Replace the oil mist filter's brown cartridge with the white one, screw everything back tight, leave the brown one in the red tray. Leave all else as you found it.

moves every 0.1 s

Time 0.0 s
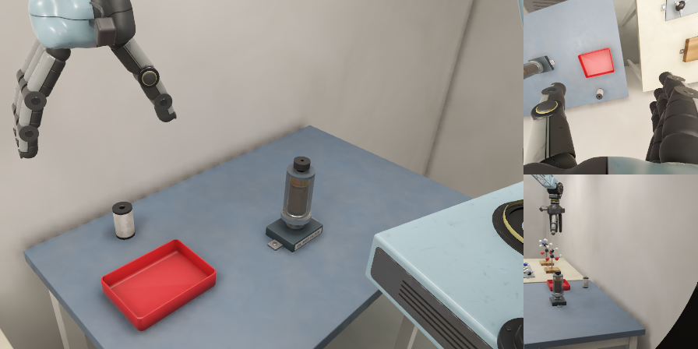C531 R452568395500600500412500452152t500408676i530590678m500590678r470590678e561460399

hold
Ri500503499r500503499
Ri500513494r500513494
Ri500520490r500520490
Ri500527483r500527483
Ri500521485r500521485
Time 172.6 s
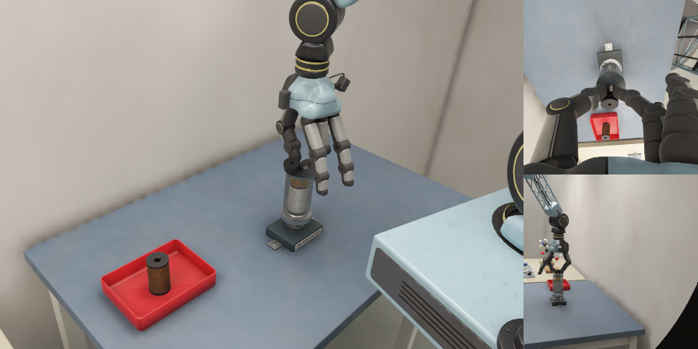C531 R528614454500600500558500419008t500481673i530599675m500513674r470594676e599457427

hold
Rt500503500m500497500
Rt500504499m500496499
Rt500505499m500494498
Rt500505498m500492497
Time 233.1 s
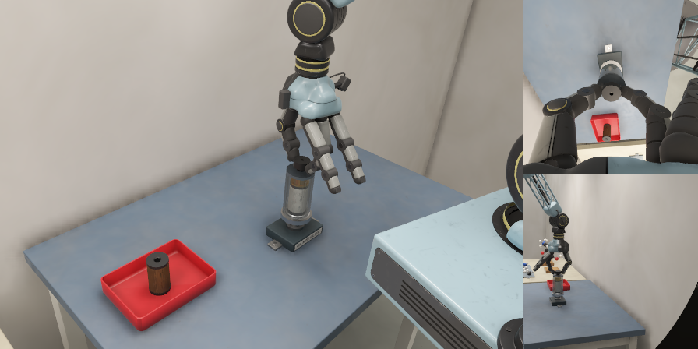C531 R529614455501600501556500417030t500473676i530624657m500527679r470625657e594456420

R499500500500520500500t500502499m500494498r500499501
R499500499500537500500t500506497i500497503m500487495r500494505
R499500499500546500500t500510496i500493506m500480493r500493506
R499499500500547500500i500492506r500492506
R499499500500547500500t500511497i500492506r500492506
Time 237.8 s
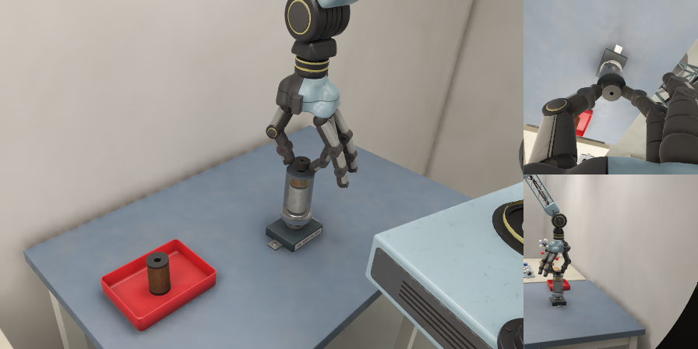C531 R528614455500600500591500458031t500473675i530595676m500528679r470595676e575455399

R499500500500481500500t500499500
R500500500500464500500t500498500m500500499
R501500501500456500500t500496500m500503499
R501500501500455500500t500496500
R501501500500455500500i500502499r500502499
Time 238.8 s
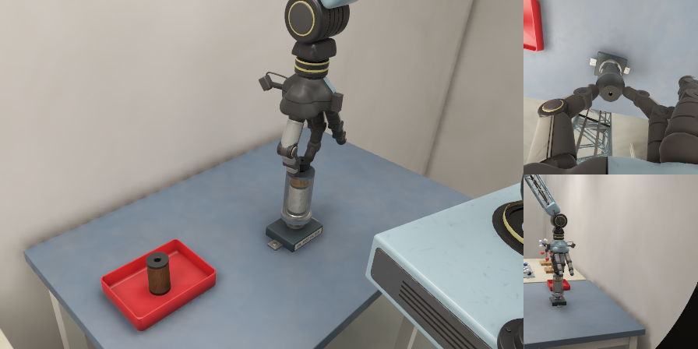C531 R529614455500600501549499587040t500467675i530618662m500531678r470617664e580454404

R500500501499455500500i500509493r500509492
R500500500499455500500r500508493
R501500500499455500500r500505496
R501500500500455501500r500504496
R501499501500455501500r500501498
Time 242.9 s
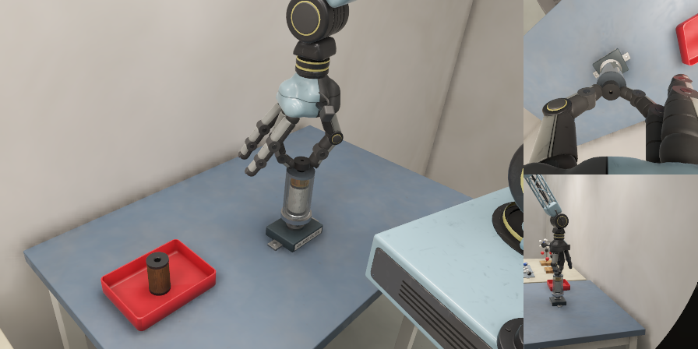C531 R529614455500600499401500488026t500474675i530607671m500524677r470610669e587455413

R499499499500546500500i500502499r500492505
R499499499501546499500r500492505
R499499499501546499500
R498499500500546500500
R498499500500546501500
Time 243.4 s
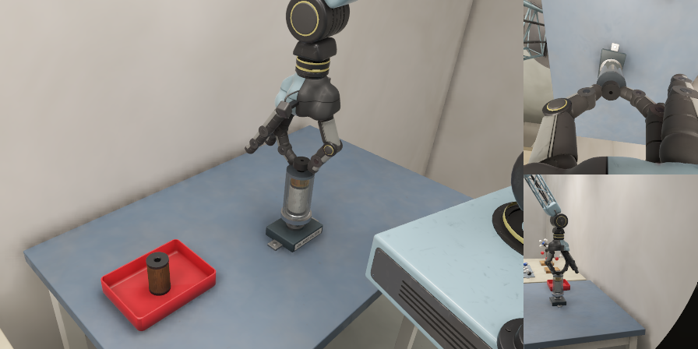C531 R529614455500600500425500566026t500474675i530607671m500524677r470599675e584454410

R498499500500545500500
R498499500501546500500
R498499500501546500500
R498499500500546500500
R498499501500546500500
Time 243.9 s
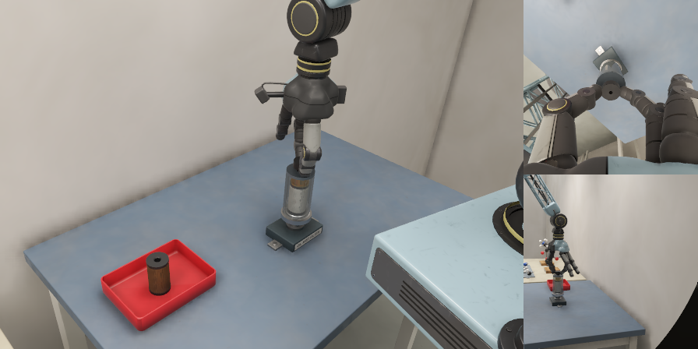C531 R529614454500600500498500600026t500474675i530607671m500524677r470599675e582454407

R497499501500546500500
R497499501501546500500
R498499502501545500500
R498499502501539500500
R498499502500534500500
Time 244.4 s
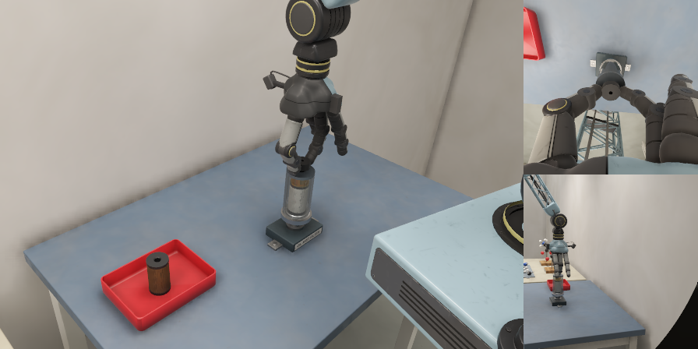C531 R529614454500600500570500571026t500474675i530607671m500524677r470599675e580454404

R498499502500531500500
R499499501501529500500
R499499501501522500500
R500500500500495500500
R500500500499487500500
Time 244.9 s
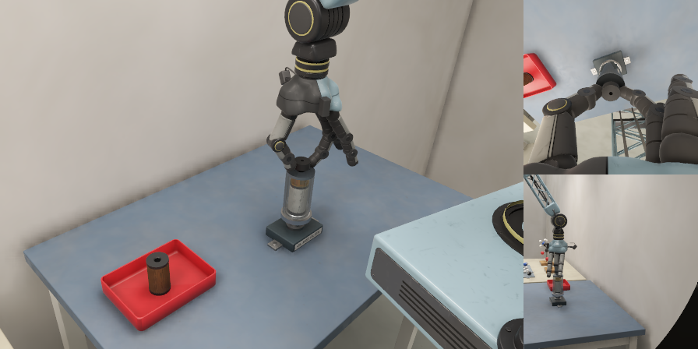C531 R529614454500600500589500545026t500474675i530607671m500524677r470599675e578455403

hold
hold
hold
Rt500516495i500501500m500477492
R500500500500501500500t500505498m500493498
R500500500500502500500t500499500m500500501
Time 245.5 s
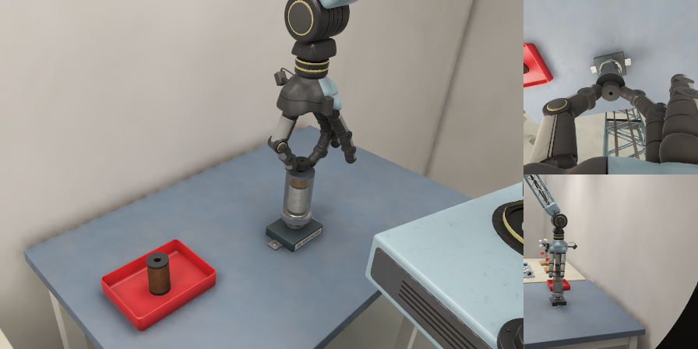C531 R529614454500600500587500549027t500474675i530607671m500524678r470599675e579455403

Ri500500501m500500499
R500500500500501500500t500499500i500498502m500500499
R500499500500501500500t500499500i500499501m500500499
R501494500t500497500m500502500
R501487500501500501500t500492500i500507495m500507500r500510494
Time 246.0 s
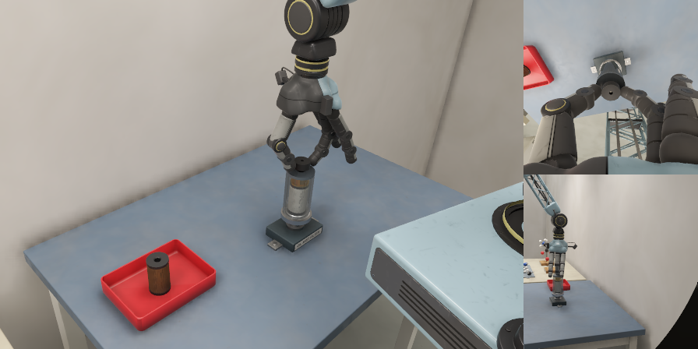C531 R529614454501600500588500547032t500471675i530607671m500527677r470599675e579454403

R500478500t500489500i500512491m500511500r500515491
R500470500500499500500t500488500i500509493m500512500r500515490
R500460501t500488500m500512500r500512491
R500454500500498500500t500490500i500511491m500509500r500510492
R500457500i500512490r500509492
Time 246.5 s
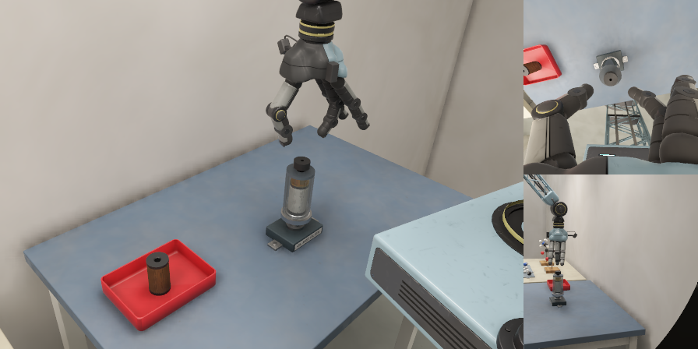C531 R529596454499600501587500549063t500456676i530614666m500543678r470618662e593450395

R500465500r500506495
R500475501499499499500
R500482500i500505496
R500491500
hold
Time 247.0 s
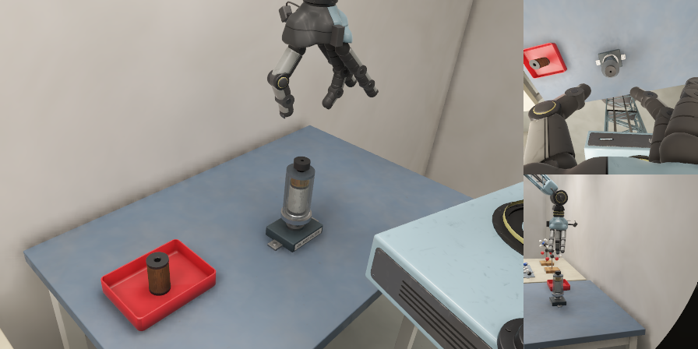C531 R529584454500600500587500550069t500453675i530624658m500545677r470624657e600449391

hold
hold
hold
hold
hold
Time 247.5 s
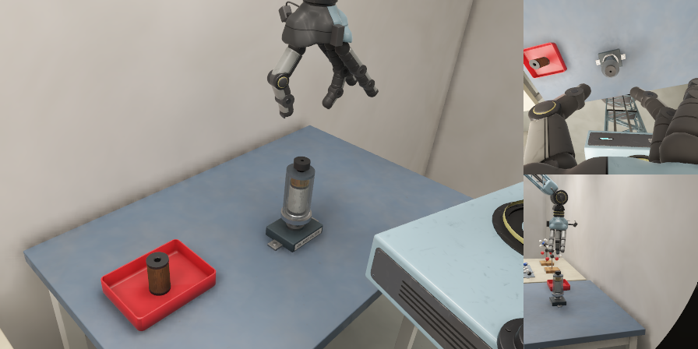C531 R529584454500600500587500550069t500453675i530625657m500545677r470624657e600449391

hold
hold
hold
hold
hold
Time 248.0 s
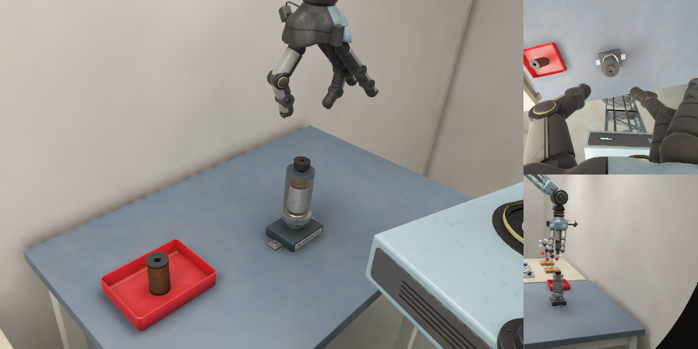C531 R529584454500600500587500550069t500453675i530625657m500545677r470624657e600449391

done
